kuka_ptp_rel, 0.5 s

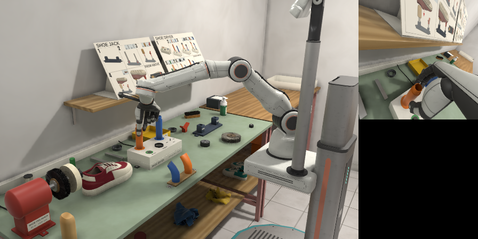R joints -46 40 66 -69 94 89, 658 390 172, 16 6 -98, 53 -85 4, 51, tips 22 30 176, 34 102 178, 9 102 178, -14 57 92, -31 57 83. Torso joints 465. Base. Camera -458 1506 762, 58 -75 -32, -79 -62 0

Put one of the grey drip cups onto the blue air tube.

PTP_REL {A1 -0.12, A2 -7.34, A3 9.86, A4 0.82, A5 -3.44, A6 2.85}
GRIP(51.0)
SET_ring({ring_x 0.1, ring_y -0.2, ring_z 1.1})
SET_little({little_x 0.2, little_y -1.2, little_z 0.3})
